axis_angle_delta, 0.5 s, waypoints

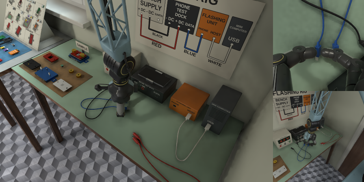R 619 -15 19, 10 9 -99, 72 68 14, 7, tips 0 -16 157, 30 125 157, 0 15 160, -30 124 158. Camera 248 -457 676, 52 50 -69, 71 -70 3

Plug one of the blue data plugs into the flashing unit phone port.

position: -0.8 -0.8 -0.5; rotation: -0.03 0.06 1.00 0.5; gripper: 0.9; thumb: 0.0 -0.1 0.1; index: 0.0 0.0 0.0; middle: 0.0 -0.1 0.0; ring: 0.0 0.1 0.0
